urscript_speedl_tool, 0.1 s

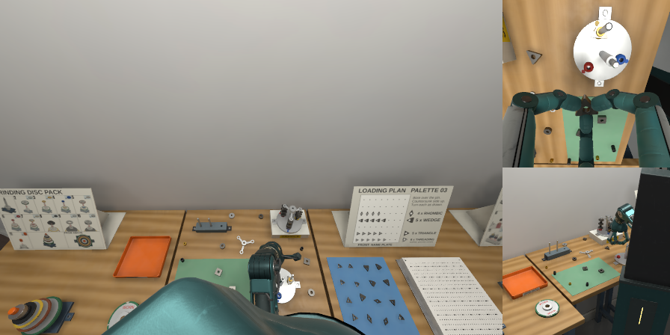R 60 768 213, -1 100 0, -48 0 -88, 15, tips 0 -16 135, 14 8 135, -13 8 135. Base. Head 50 46. Camera 1729, 0 72 69, 100 0 0

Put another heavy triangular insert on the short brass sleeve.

speedl(in_tool([0.195, -0.071, -0.052, -0.02, 0.00, 0.64]), a=5)
rq_move(254)
set_thumb([0.000, 0.000, 0.000])
set_index([0.000, 0.000, 0.000])
set_middle([0.000, 0.000, 0.000])
set_base([0.000, 0.000, 0.00])
set_head([0.00, 0.00])
